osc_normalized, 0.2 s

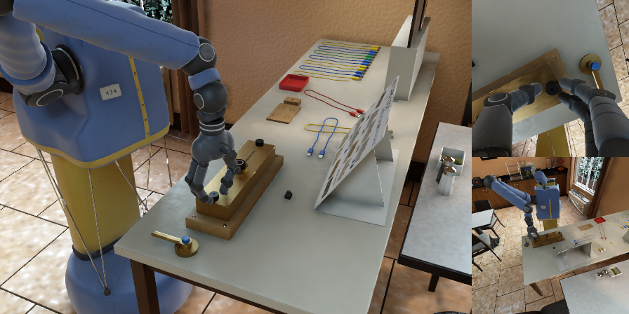R 683 -123 108, 0 -1 -100, -23 -97 1, 31, tips 0 -27 177, 15 26 178, -15 27 178. Base. Camera 1393 -814 816, -58 63 -52, 74 67 -1

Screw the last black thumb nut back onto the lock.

[-0.004, 0.000, -0.003, -0.001, 0.001, 0.586, 0.62, 0.000, 0.017, -0.003, 0.000, -0.013, 0.000, 0.000, -0.016, 0.000, 0.000, 0.000, 0.000]
